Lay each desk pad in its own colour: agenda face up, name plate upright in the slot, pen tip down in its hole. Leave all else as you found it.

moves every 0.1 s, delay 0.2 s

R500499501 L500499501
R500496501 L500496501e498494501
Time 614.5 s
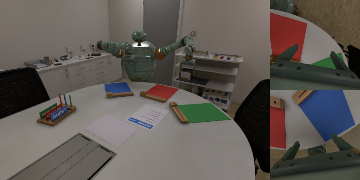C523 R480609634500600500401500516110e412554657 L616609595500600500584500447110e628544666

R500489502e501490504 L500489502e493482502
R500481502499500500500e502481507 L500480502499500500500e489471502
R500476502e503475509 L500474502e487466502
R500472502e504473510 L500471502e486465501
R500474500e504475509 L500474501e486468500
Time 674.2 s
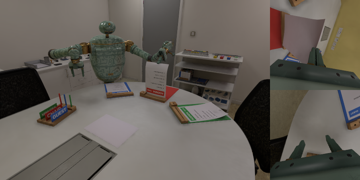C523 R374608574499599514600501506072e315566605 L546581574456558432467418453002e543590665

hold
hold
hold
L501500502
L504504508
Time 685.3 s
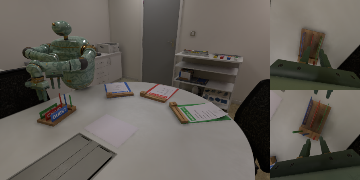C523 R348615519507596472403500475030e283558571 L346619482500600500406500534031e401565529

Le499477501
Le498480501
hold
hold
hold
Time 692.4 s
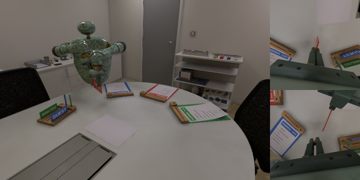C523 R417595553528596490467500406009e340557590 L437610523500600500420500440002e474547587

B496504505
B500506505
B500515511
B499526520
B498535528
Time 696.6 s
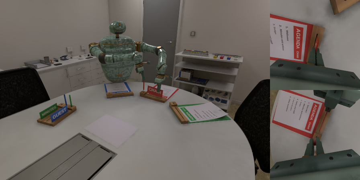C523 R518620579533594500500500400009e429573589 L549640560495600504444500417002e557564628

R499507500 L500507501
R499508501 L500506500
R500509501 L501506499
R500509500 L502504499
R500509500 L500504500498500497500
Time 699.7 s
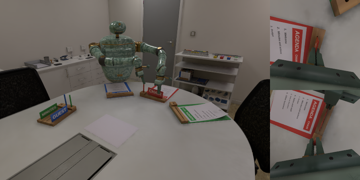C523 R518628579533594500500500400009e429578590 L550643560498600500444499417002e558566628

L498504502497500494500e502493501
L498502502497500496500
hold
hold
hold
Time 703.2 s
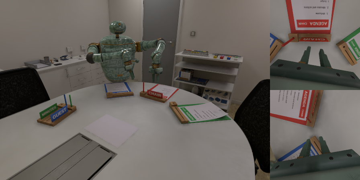C523 R493615577529596496488500401030e406570581 L540619563502600500578499437030e558545630

L494500502499471501500e500498501
L494500502500476501500e500501500
L495500502500482501500e502505500
L498500501500488501500
L499499501500494500500
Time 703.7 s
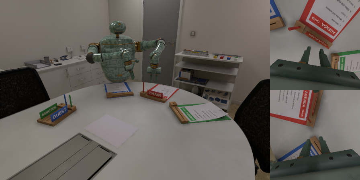C523 R493615577529596496488500401030e406569581 L537619564500600500598500482030e559546631

hold
hold
hold
B500497499
B500489497
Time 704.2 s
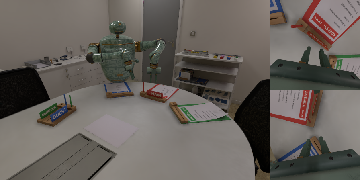C523 R493615577529596496488500401030e406570581 L537619564500600500599500488030e559546631

B500477494
L497499500500500500500 B500464491
B500454488
B499447486
B499443485
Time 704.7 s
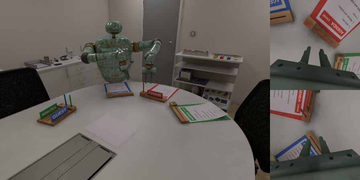C523 R475615572529596496485500401030e388569578 L519619558500600500599500485030e543546624

B499441485
B499441485
B500444486
B500450487
B500459489
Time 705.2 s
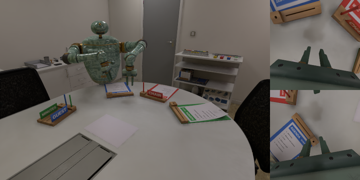C523 R437615563529596494480500402030e351570574 L480619546500600500598500479030e507546611

B499470492
B500481495
hold
B502497499
B504495498
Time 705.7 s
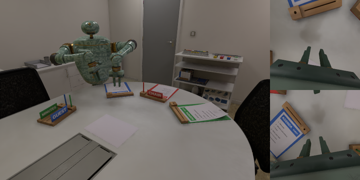C523 R419615560529595493477500403030e334570573 L462619542500600500597500477030e491546605

L499499500 B506490497
B509487495
B512483494
B514480494
B516478494
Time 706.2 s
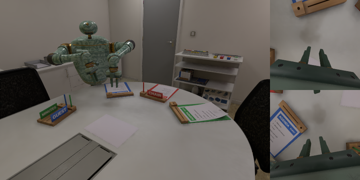C523 R413615554528596493476500403030e327569569 L455619536500600500597500475030e485546599

B517476492
B518473491
B520472491
B521471491
B521471490
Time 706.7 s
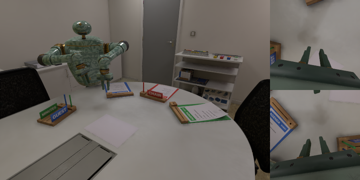C523 R397615542528596492473500404030e311570559 L438619522500600500596500472030e470546584

B520471490
B520471491
B519472491
B518474491
B517476492
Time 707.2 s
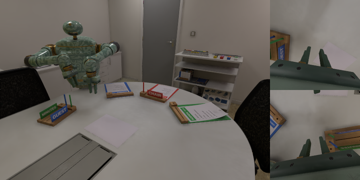C523 R377615528528596491469500405030e293570548 L418619507500600500595500469030e452546568

B515479493
B513482494
B511485495
B509488496
B506491497
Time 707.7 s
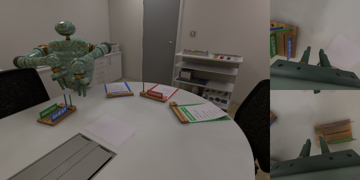C523 R364615519528596490467500406030e280570541 L404619496500600500594500467030e440546557

B503495499
hold
hold
hold
hold
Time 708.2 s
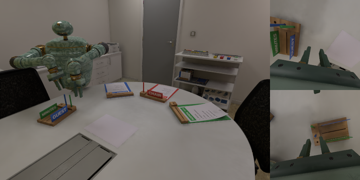C523 R361615517528596490466500406030e277570540 L401619495500600500594500466030e437546555

hold
Re499491499
Re499481499
Re499477499
Re500482499
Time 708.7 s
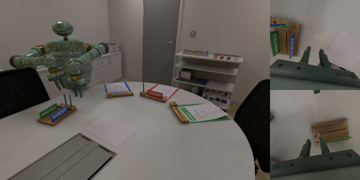C523 R361615517528596490466500406030e276566540 L401619494500600500594500466030e437546555

hold
hold
hold
R502506500
R505513499
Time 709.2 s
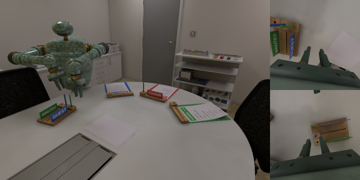C523 R361615517528596490466500406030e276561539 L401619494500600500594500466030e437546555

R506519499
R505522499
R503523500
R502521500
R500518501500501500500
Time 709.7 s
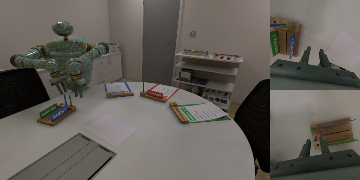C523 R363625516528596490467500406030e279568539 L401619495500600500594500466030e437546555

R500514501
R500508501
R500502500499500500470
hold
hold
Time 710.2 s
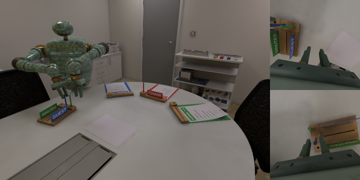C523 R363632516528596490466500406015e280572540 L401619494500600500594500466030e437546555

hold
R499498501
R499492501
R500485500 L499499501
R500479500 L493499500
R500475500 L485499499
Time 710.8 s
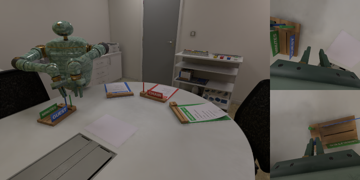C523 R363629516528596490466500406009e279570540 L401619495500600500594500466030e437546554

R499470500 L474500499
R499464501 L465500499
R499454501 L456499498
R495448500 L450499498
R480453499 L453500498e463501490
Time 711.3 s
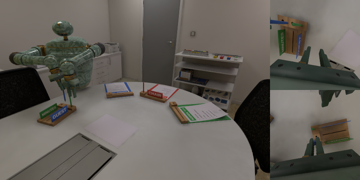C523 R363610516528595489466499406009e279558539 L385619493500600500594500466030e426546550

R463463499 L460500498e468500494
R449479497 L471499499
R443494496 L481499500
R447500497 L491499499
R454501498
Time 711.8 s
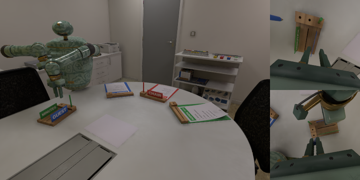C523 R342594515528595489465500406009e260550543 L366619493500600500594500466030e411547547

R466501498
R477501499
R489500500 L500500501
R497500500
hold
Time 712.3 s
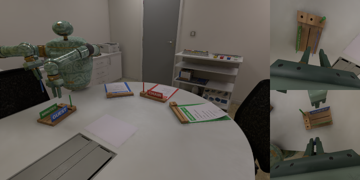C523 R326594515528595490466500406009e246552549 L365619492500600500594500466030e410547547

hold
L501507501
L502516502
L504527504
L505534504
L505535504500501500500
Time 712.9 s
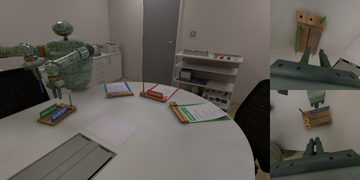C523 R326594514528596490466500406009e246552549 L366624493500600500594500466030e411551546

L503532504
L502527503
L501523501e497512500
L500520500e496510500
L500517501e497509500
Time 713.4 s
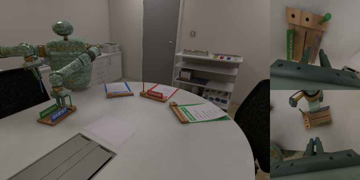C523 R326594514528596490466500406009e246551549 L368642495500600501594500465030e411560545

L500509501
hold
hold
L500499500499500500470
hold
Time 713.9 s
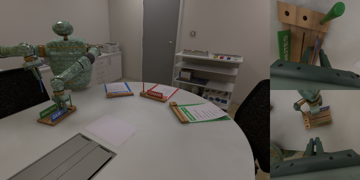C523 R326594514528595490466500406009e246552549 L368648495500600500594500465030e410563545

hold
hold
hold
hold
L500492501
L500483501
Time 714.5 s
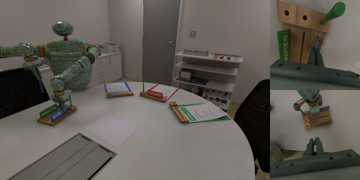C523 R326594514528596490466500406009e246552549 L368648495500600500594500465002e410563545

L500474501
R501499501 L500466500
R507500504500499500500 L500455500
R515500507500498500500 L501446502501501500500
R526500512500496500500 L508443507501505500500e514465509
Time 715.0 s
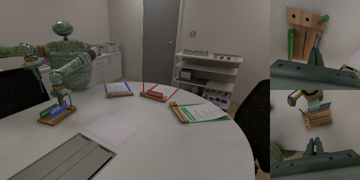C523 R327594515528595490466500406009e247552548 L368632494500600499594500465002e413553546

R536499516500495500500 L516448513500511500500e522465512
R546500520500494500500 L530466523500519500500
R552500522500493500500 L541485531501527499500
R555500523500493500500 L546496535501531499500
R555500524500493499500 L547499536501531499500
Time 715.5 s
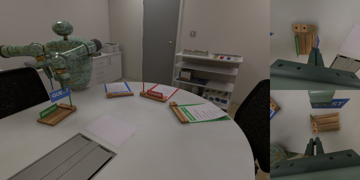C523 R348595523528596493476500403009e264549542 L380610504500600499581500441002e430539553

R554500524499493499500 L547500536501531499500
R553500523499493499500 L546500536501531499500
R547500521500493499500 L546501536501531500500
R540500518500494499500 L545501535500531499500
R529500513500496499500 L541501533500528499500
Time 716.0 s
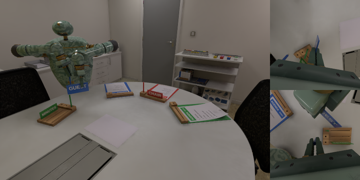C523 R377595535529596497489500401009e290548541 L405610523500600499534500406002e458544571

R518500508500498500500 L535501528501524499500
R508500504500499500500 L526501521501518499500
L517501514501512499500
R500499500 L508500507501506500500
hold
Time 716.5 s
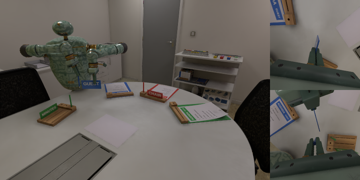C523 R387595539529596498493500400009e300549542 L422610536500600500495500400002e472550588

hold
hold
L500500501 B499501501
B495505510
B489512526
L502499502499500500500 B483519540
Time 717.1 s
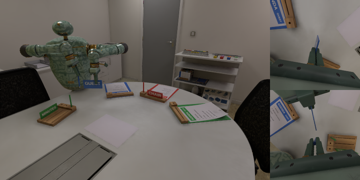C523 R387595539529596498494500400009e302549543 L423610537500600500494500400002e473550591

B480521546
B482519540
B488513526
B495506512
B498509515
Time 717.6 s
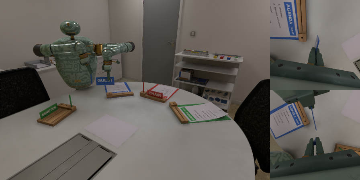C523 R411595557529596502508499400009e325548548 L447610560500600499508499400002e488550620

B496519530
B493528542
B493530545
B494524537
B497513520
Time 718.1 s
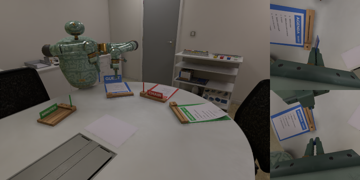C523 R430595568529596505519500402009e348549551 L465610575500600500518500402002e501550641

hold
hold
hold
hold
hold
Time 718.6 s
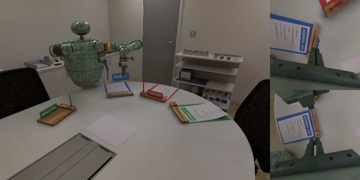C523 R438595574529596507523500403009e354549552 L473610582500600500523500403002e504550648

hold
R499501500 L499501500
R500506501 L500508501500500501500
R500514502 L501517501500500502500
R500525503 L502530500499500503500
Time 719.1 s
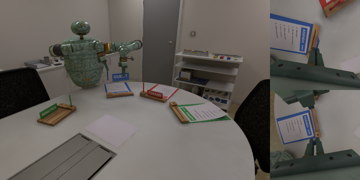C523 R438596574529596507524500403009e354549552 L473611583500600500523500403002e505551648

R500533504 L501540501499500503500
R501534504 L501542501499500503500
R500531502 L501538501499500503500
R500525501 L501529501
R499518501 L500520501
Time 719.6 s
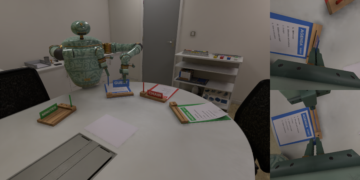C523 R439611576528596507524500403009e355559551 L474630583494600499524501403002e505560648

R500509501 L500510500499500500500
L500503500
hold
R499499500 L499499501
R499499499
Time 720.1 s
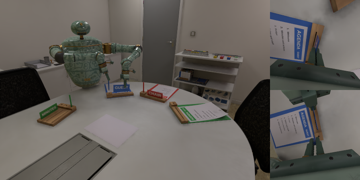C523 R439618576528596507524500403009e355563551 L474638583493600498524500403002e505562648

R500501494501500499500 L501501504
R501503489501500498500 L503502507
R500504492 L502504505
R500504498 L500505502
R500505501 L500505500
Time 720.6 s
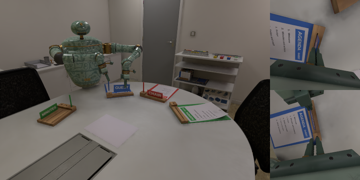C523 R439619573530595508524500403009e353565550 L475639585493600498524500403002e506563649

R500506501 L500506500
R499507500 L499507500
R499508500 L499506500
R499508500 L501505501
R500509500 L503506501500500500500
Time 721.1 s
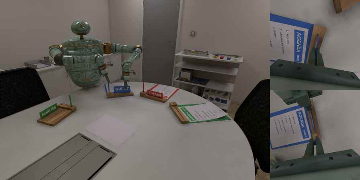C523 R439623573530595508524500403009e353567551 L475642585494600498524500403002e505564648

R501509500 L502509501501500497500
R501509500 L499510501502500495500
R500505500 L498505500501500496500e499497492
hold
R499499501
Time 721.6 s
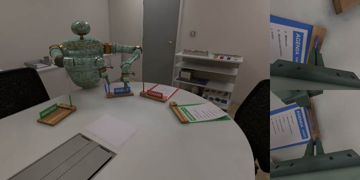C523 R439628572530595508524500403009e354570551 L475645585500600500524500403002e505564646

hold
R499501500
R499504500 L499502501
R500507500 L499505501
R500508500 L499504501501501500500
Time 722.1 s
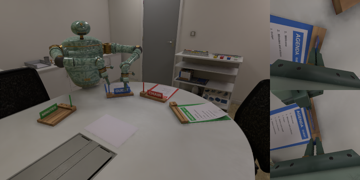C523 R439629573530595508524500403009e353571551 L475646585500600499524499403002e505564645

R499508501
R499505501
R499503501500500500521 L500501501500500499528
hold
R500502500
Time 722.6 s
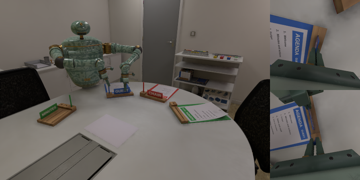C523 R439631573531595507524500403017e353572551 L475647585499600499524500403023e505565645

hold
R500497501 L499497500
R500490501 L500491500
R500482500 L500481500
R499470497500501500500 L500468501
